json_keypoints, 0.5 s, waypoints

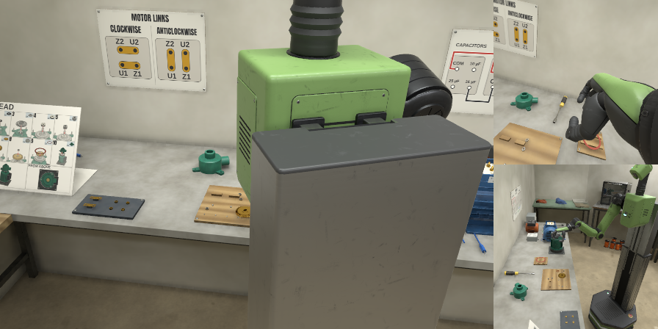R 633 -203 258, 44 22 -87, 83 -46 31, 19, tips 16 23 107, 17 71 108, 6 44 74, -10 40 66. Base. Camera -470 238 767, 85 -25 -46, -27 -96 2
{"arm": {"points": [580.2, -228.4, 362.3, 617.1, -193.5, 251.8, 649.9, -211.7, 264.0], "thumb": [16.5, 23.0, 106.8], "index": [16.8, 71.1, 107.7], "middle": [6.3, 43.8, 73.9], "ring": [-9.8, 40.2, 66.0]}, "base": [0.0, 0.0, 0.000]}

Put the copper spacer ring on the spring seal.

{"arm": {"points": [579.0, -229.6, 362.2, 616.2, -194.8, 251.8, 648.7, -212.8, 264.0], "thumb": [16.5, 22.8, 106.8], "index": [16.9, 70.3, 107.6], "middle": [6.3, 43.4, 73.2], "ring": [-9.8, 40.2, 66.1]}, "base": [0.0, 0.0, 0.135]}
